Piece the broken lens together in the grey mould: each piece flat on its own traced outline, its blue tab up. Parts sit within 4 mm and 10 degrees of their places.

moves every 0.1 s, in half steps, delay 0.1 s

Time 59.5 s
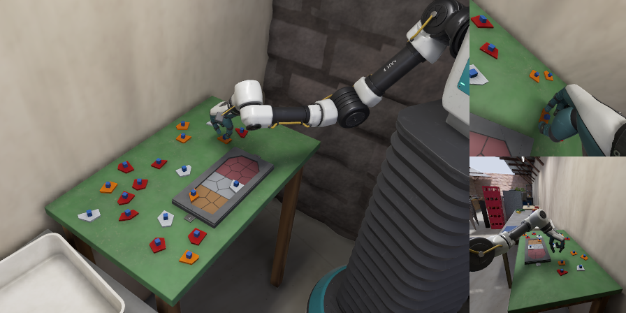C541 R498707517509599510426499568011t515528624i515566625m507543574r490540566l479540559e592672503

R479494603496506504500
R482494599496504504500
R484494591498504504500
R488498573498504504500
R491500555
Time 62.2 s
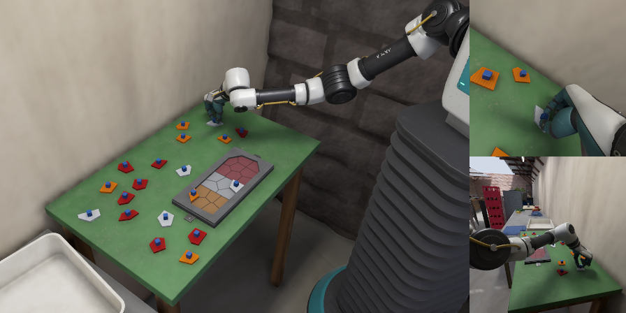C541 R490718550505600505430500572003t515533624i516559625m507543574r490540566l479540559e586663521

R502480498i501495498m500500497
R502466496m500500497r500500497
R503448486t501506499i501495499m500500497r500500497l501501498
R504440472500498500500m500500497l501501498
R505448444500496500500m500500497r500500497l500501498
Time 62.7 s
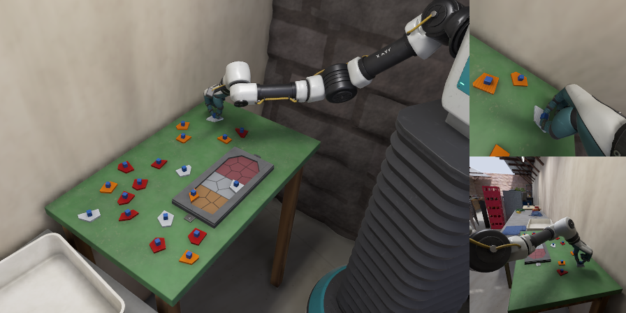C541 R490710548505600505430500572001t515535624i516558625m507543570r490540561l479540556e587663522

R507466418500496500500t501506499i501493498m500500497r500501497l500500498
R508482400500496500500
R507490392502494500500t501507498m500501498l500501498
R507496392502494500500
R507498392500494500500m500501498r500501499
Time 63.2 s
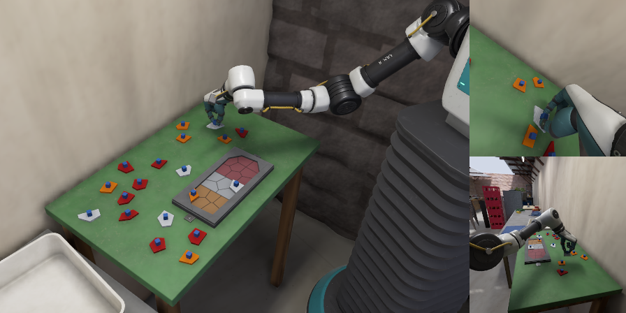C541 R492705525504600506427499568001t515535624i516558626m507544566r490541558l478541553e588667513

R507496394500494502500
R507496394500494502500
R507496392500496500500
R507498394500496500500
R506498398500494500500
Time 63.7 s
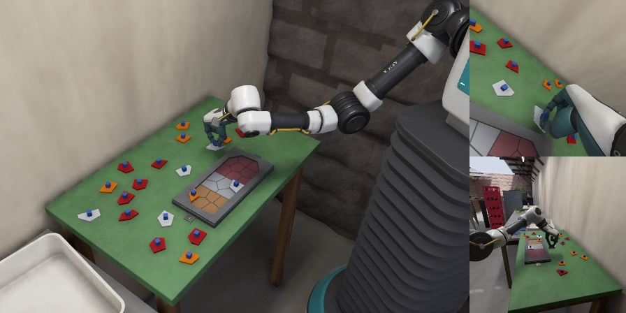C541 R493705497504600506424499565001t515535624i516558626m507545564r490542557l478542552e589670493

R508498406500494502500
R506498424500496502500
R505502442500496500500
R505510462
R504516480
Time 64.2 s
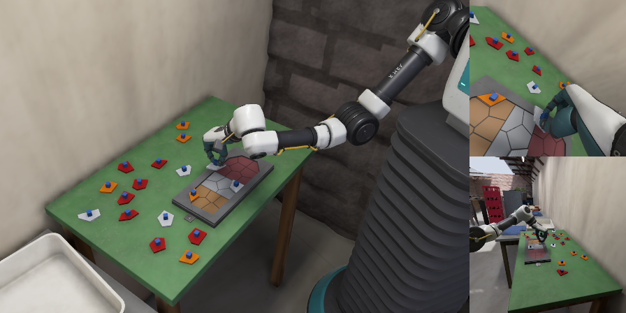C541 R494706476503600507421498562001t515535624i516558626m507545564r490542557l478542552e590668477

R503520490
R502518496
R502516498
R502510500
hold
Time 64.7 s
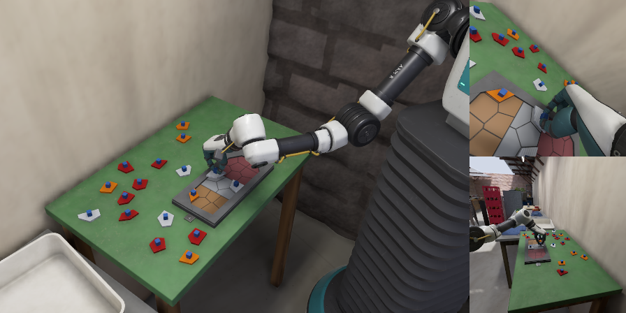C541 R494711474503600507421498561001t515535624i516558626m507545564r490542557l478542552e591668476

hold
hold
R504500498502502502500
R504502498502504504500
R504504498
R502504500
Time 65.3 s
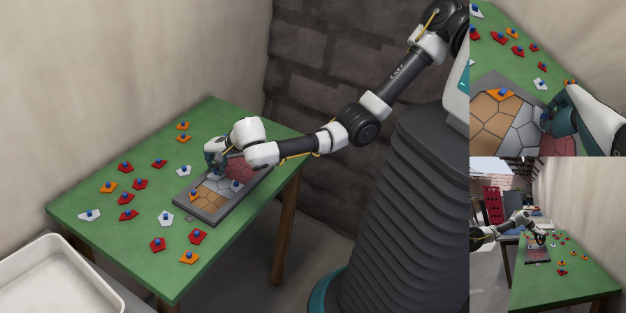C541 R495712474502600507422497563001t515535624i516558626m507545564r490542557l478542552e591668476

R502506500
R500502502
R500500502
hold
hold
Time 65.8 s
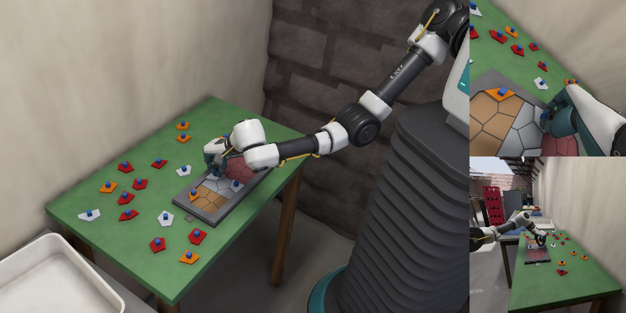C541 R494714475501600507422496563001t515535624i516558626m507545564r490542557l478542552e591668476

hold
R502498498t500503499i500496499
Rt500499500i500499500
Rt500498500i500502500
R502494500t500496500i500504500
R504482500t500494500i499507500m500500502r500500502l500500501
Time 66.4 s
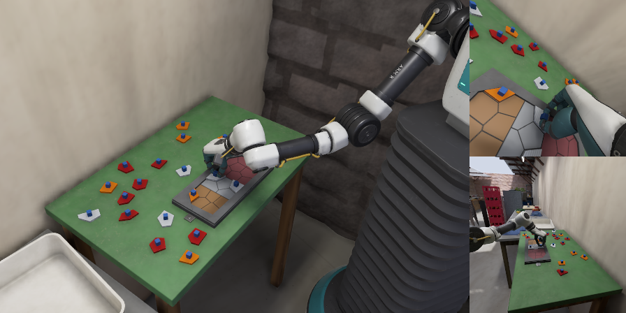C541 R494714475501600507422496563004t515533624i516559626m507545564r490542557l478542552e591668476

R504472502t500496500i499506500m500499505l500498504
R505470510m500500504r500499506l500499503
R506472525i500501500m499499506r500500504l501498505
R510476553m499499505r500500503
R512482577498502500500m500499504r500500502
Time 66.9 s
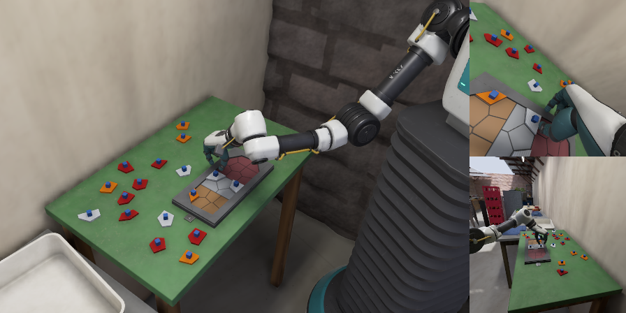C541 R495708479501600507422496563011t515528624i515566626m506544571r490541563l479539557e591669478

R512488595m500500502l500500502
R514492599496502500500r500500502
R516496602r500499502
R516496602498502500500
R514496595498502498500
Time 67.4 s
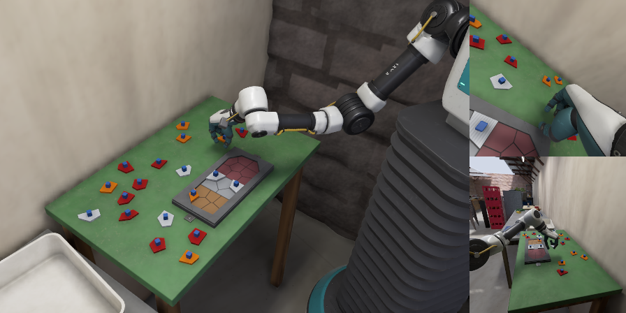C541 R498707505502600505423498564011t515528624i515566626m506543574r490541566l479539560e594673497

R515496588498502500500
R512498571
R510500553
R505504535
R504510518
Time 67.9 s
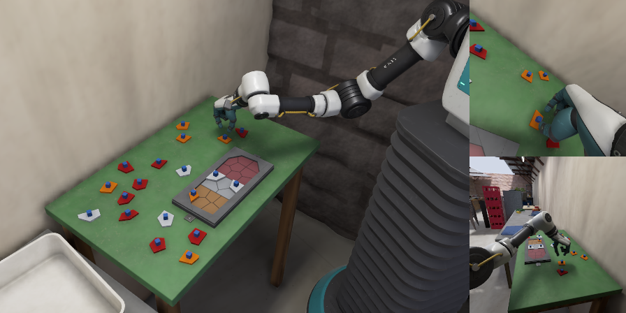C541 R500708524502600503424499565011t515528624i516566626m506543574r490540566l479539560e597673516

R503514506498502500500
R502516500
R502514500500500500500
R502510498
hold
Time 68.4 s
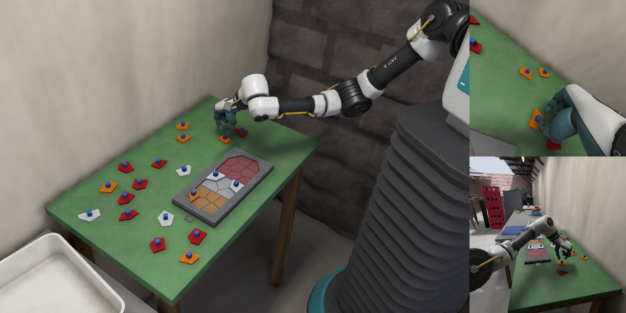C541 R500712526502600503424500565011t515528624i516566626m506543574r490540566l479539560e598673518

hold
hold
R502508498
R502518498500500498500
R502520498
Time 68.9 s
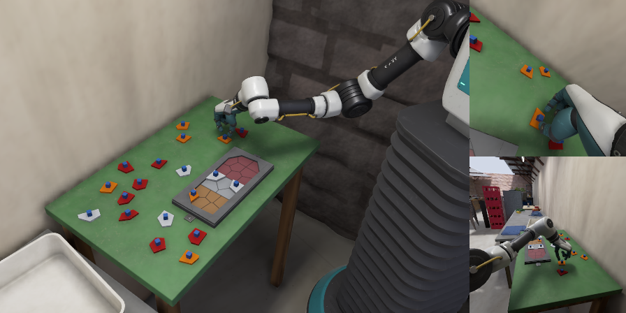C541 R500714526502600503424500565011t515528624i515566626m506543574r490540566l479539560e598673517

R500514498t500505500i500494500
R502510498
Ri500493500
R502498500t500504500m500500501
Rt500501500i500498499
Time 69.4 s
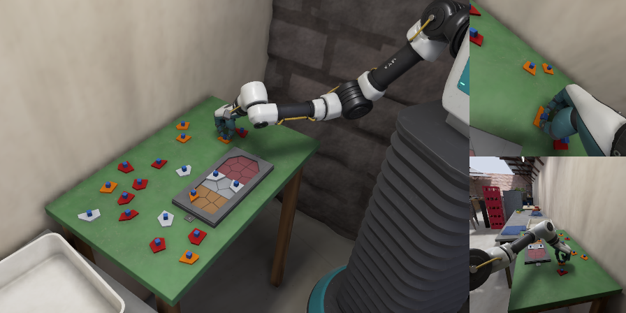C541 R500718526503600503424500565003t515533624i516559626m506543574r490540566l479539560e599673516

Rt500504499i501494498m500500499r500500499l500500499
Rt501507498i502492497m500500497r500500497l501500497
R502494498i501493498
R502482498i501493498m500500497r500500497l501500497
R502466496m500500497r500500497l500500498
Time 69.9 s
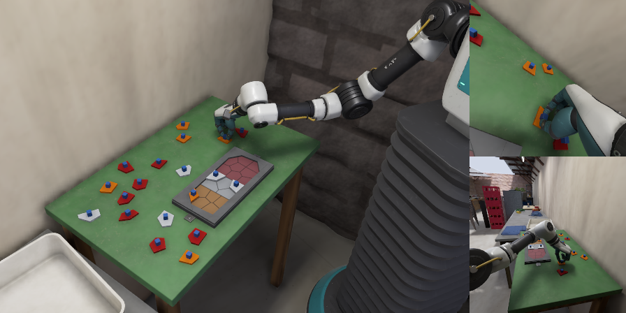C541 R500717526503600503424501565001t515534624i516557625m506543572r490540563l479539557e598673516

R501450486502492502500m500500497l500500498
R500440472502484500500m500500497r500500497l500500498
R502448454500474500500
R501464442500466500500i501494498m500500497r500501498l500501498
R501482436500460500500
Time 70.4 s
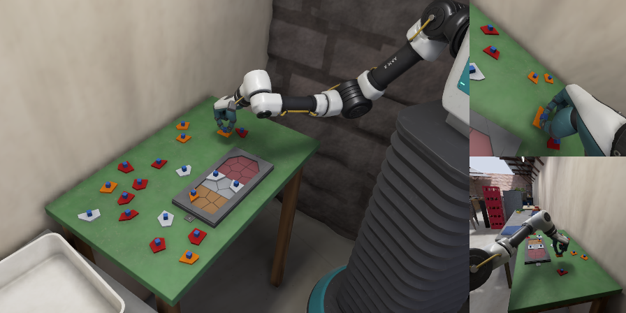C541 R500706519502600504416500554002t515534624i516557625m506544568r491540559l479539554e598673517

R499492436500460500500
R499496436500462502500m500501498r499501499l500501499
R499496436500462502500
R501496436498462502500
R501498436498462500500
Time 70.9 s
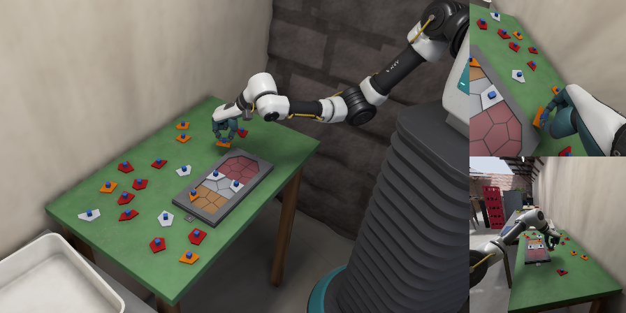C541 R500704502500600504402499521002t515534624i516557625m506545564r490542558l478541552e600675511

R499498436500462500500
R499496436500462502500
R499494436500462502500
R501496436498462500500
R501498436498462500500
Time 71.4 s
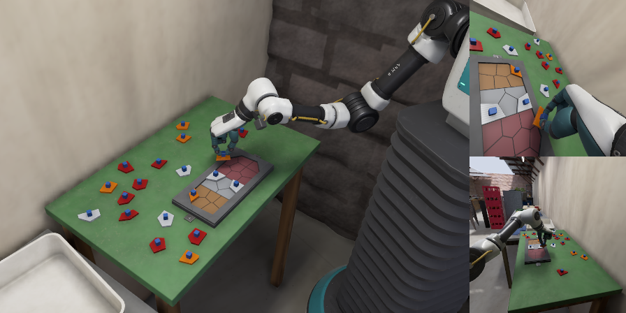C541 R499704485498600504401499486002t515534624i516557625m506545564r490542558l478541552e600676504

R501496436500462502500
R501496436500462502500
R501496436498460500500
R499496438498460500500
R499496438500462500500
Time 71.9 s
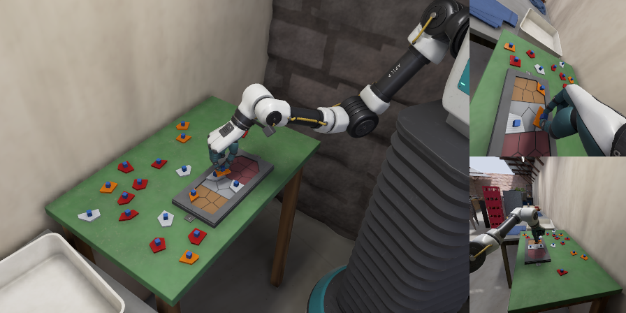C541 R499704468497600502412498452002t515534624i516557625m506545564r490542558l478541552e597675496

R501496438500462502500
R501496436498462502500
R503500444498468500500
R502504454500474500500
R501510466500480500500
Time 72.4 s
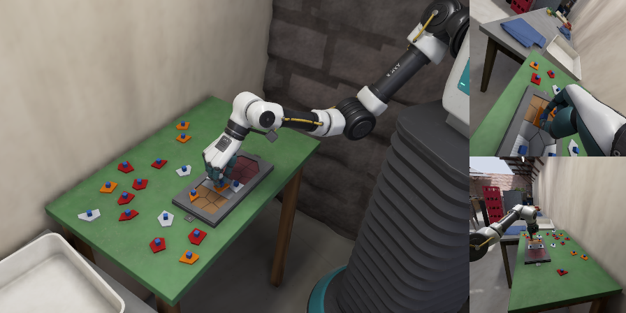C541 R498705453496600500432498426002t515534624i516557625m506545564r490542558l478541552e592671488

R502514480500488500500
R503518490498494500500
R504520496
R502516500t502507498r500501499
R502510500
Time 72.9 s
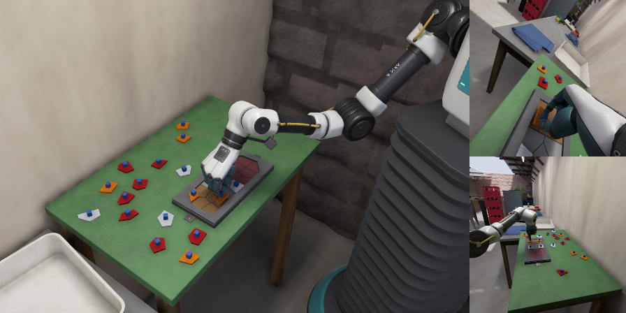C541 R498710449496600500439497421002t515534624i516557625m506545564r490542558l478541552e590670485

hold
hold
hold
R502500498504496500500
R500502498506492500500
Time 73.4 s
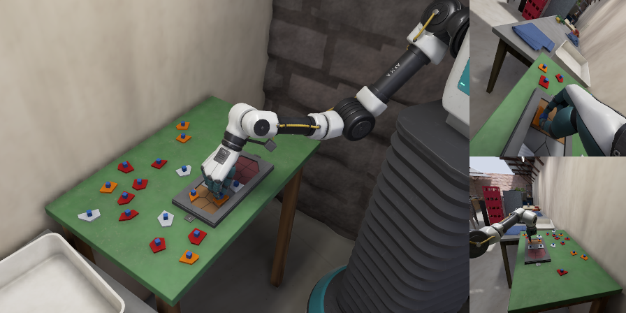C541 R498711449496600500439497421002t516534624i516557625m506545564r490542557l478541552e590670485

R500504498
R502506498
R504504498500498500500
R506502499
R504500498500500500500t500507498
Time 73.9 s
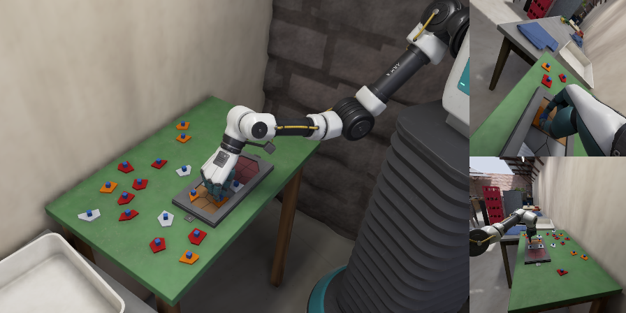C541 R498714449496600502442499418002t516534624i516557625m506545564r490542557l478541552e590669484

hold
hold
R504496498
hold
hold
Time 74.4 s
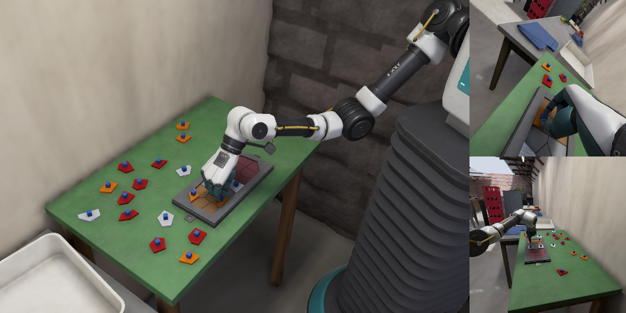C541 R498714449496600502442499419002t516534624i516557625m506545564r490542557l478541552e590669484

R502498498t500505499i500496499
Rt500502500i500499500
Rt500499500i500501500
R502494500t500497500i500503500
R502484500t500495500i499505500
R504472502t500494500i499507500m500501503r500499504l500499503
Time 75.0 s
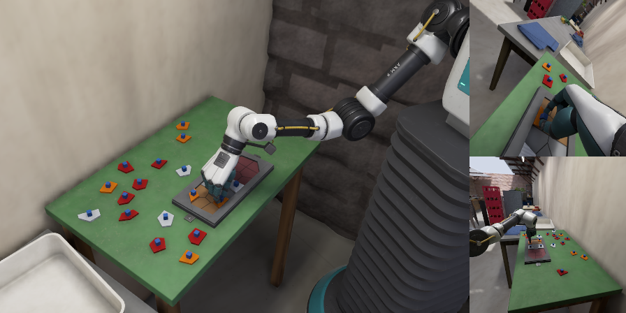C541 R498714449496600502442499419005t515532624i516560626m506545564r490542557l478541552e590669484

R505468512502506502500t500497500i500505500m500501504
R510472527502512502500i500502500m500499506
R514478549504522504500m500499504r500498504l500500502
R516482570506530504500
R519490584506536504500m500500502r500499503l500500502
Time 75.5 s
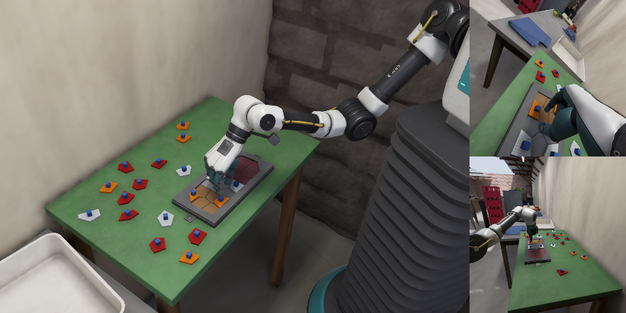C541 R500708457494600504433499426012t515528624i515565626m507544570r490540563l478540556e593672488

R521494588507538507500m500500502r500500502
R521498588509538507500m500500502l500500502
R519498588510538505500m500500502r500501502
R519498588508538503500l501500501
R519496588510538503500
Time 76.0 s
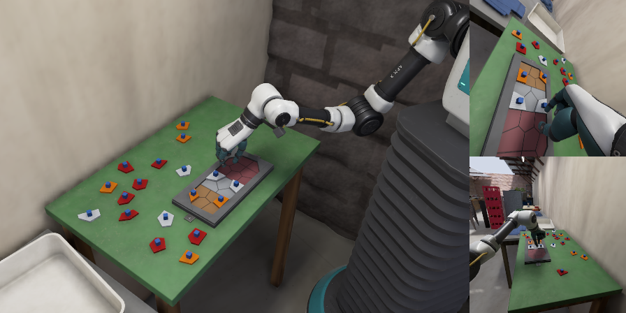C541 R505707481492599513412500453012t515528624i515565626m507544573r490540566l478540558e603678502

R519496590510538503500m500500501l501499501
R519496588510538503500
R519498588510540503500
R517498588510540501500
R517498588510538499500
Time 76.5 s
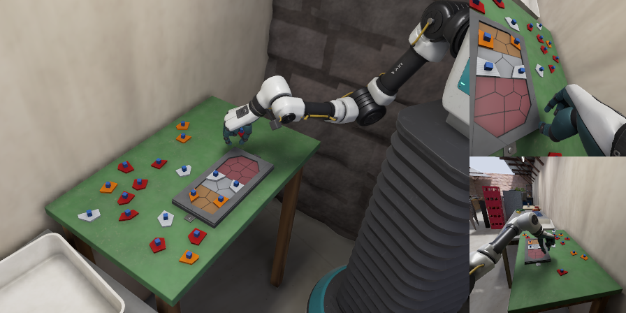C541 R509707505497597523401500487012t515528624i515565626m507544574r490540567l479539559e609679516

R517498588512538499500
R517498586512538499500
R515498580510534499500
R512500567508528499500
R512502553506524499500
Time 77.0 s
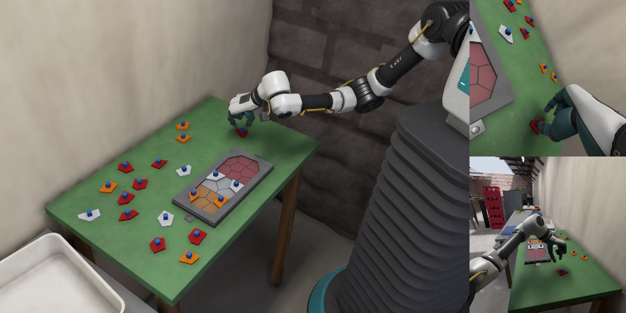C541 R513707528507595531402500520012t515528624i515565626m507544574r490540567l479539559e611675527

R507506537504518498500
R504508520504510500500
R503514506502504500500
R504516500
R502514498
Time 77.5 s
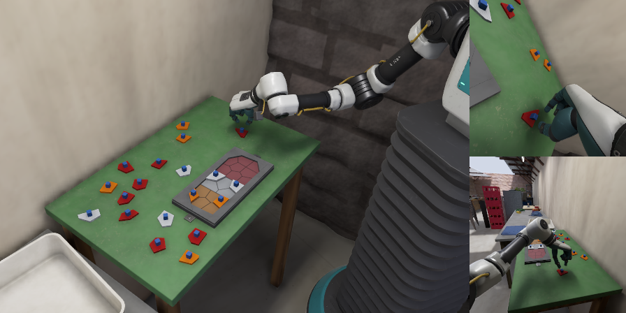C541 R515710536511594533405500531012t515528624i515565626m507544574r490540567l479539559e611674530

R500510498
R500504498
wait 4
R500498498
R500498496
hold
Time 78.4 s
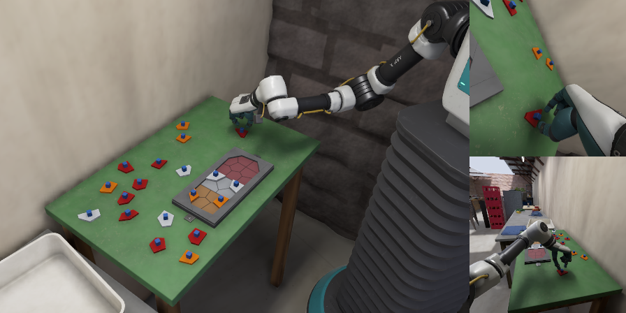C541 R515713536511594533405500531012t515528624i515565626m507544574r490540567l479539559e611674529

hold
hold
R500508500
R502520500
R502522498
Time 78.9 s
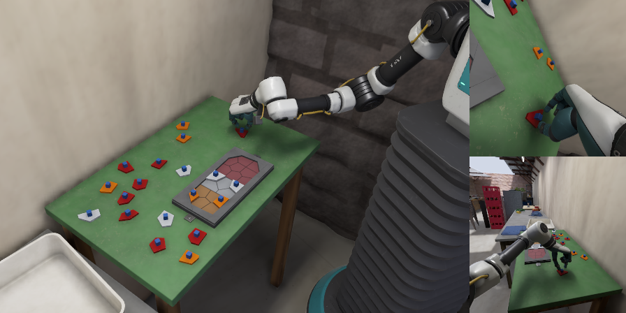C541 R514714536511594533405500531012t515528624i515565626m507544574r490540567l479539559e611675529

R502516498t499505500i500494500
R500508498
R500502498t500505500i501493500
Rt500505500
Rt501504499i501495498r500500499
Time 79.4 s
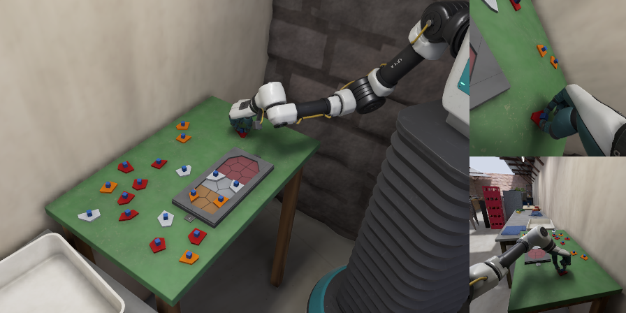C541 R514718535511594533405500531004t515533625i516559626m507544574r490540567l479539559e612675527

Rt501506498i501493497m500500497r500500497l500500498
hold
R502496500t501507498i501493498m500500497r500500497l501500497
R502482498m500500497r500500497
R502466498500498500500m500500497r500500497l500500498
R503450492500490500500
